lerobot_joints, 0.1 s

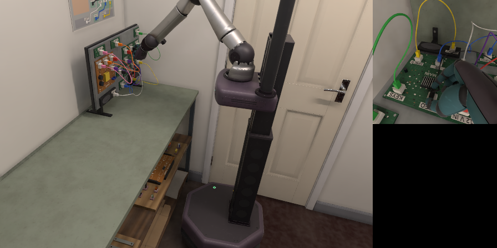R joints 31 51 14 87 61 -26 125, 677 -335 1134, 74 -67 2, 2 -1 -100, 10, tips 15 29 125, 15 66 125, 6 44 74, -10 40 66, -21 39 59. Torso joints 866. Base. Camera 120 1258 1667, 11 -84 -53, -98 -17 7
{"j1.pos": 30.9, "j2.pos": 51.4, "j3.pos": 14.0, "j4.pos": 87.2, "j5.pos": 61.1, "j6.pos": -26.1, "j7.pos": 124.7, "grip.pos": 11, "thumb_x.pos": 14.8, "thumb_y.pos": 29.4, "thumb_z.pos": 124.6, "index_x.pos": 15.4, "index_y.pos": 65.8, "index_z.pos": 125.4, "middle_x.pos": 6.4, "middle_y.pos": 43.6, "middle_z.pos": 74.0, "ring_x.pos": -9.7, "ring_y.pos": 40.4, "ring_z.pos": 66.1, "little_x.pos": -20.8, "little_y.pos": 38.7, "little_z.pos": 59.4, "t1.pos": 865.5, "forward.pos": 0.0, "left.pos": 0.0, "turn_left.pos": 0.0}

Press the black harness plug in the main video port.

{"j1.pos": 30.5, "j2.pos": 51.7, "j3.pos": 13.9, "j4.pos": 86.6, "j5.pos": 62.0, "j6.pos": -26.1, "j7.pos": 124.1, "grip.pos": 4, "thumb_x.pos": 14.8, "thumb_y.pos": 34.2, "thumb_z.pos": 124.6, "index_x.pos": 15.4, "index_y.pos": 60.9, "index_z.pos": 125.4, "middle_x.pos": 6.4, "middle_y.pos": 43.7, "middle_z.pos": 73.9, "ring_x.pos": -9.8, "ring_y.pos": 40.6, "ring_z.pos": 66.1, "little_x.pos": -21.3, "little_y.pos": 38.6, "little_z.pos": 59.6, "t1.pos": 865.5, "forward.pos": 0.0, "left.pos": 0.0, "turn_left.pos": 0.0}
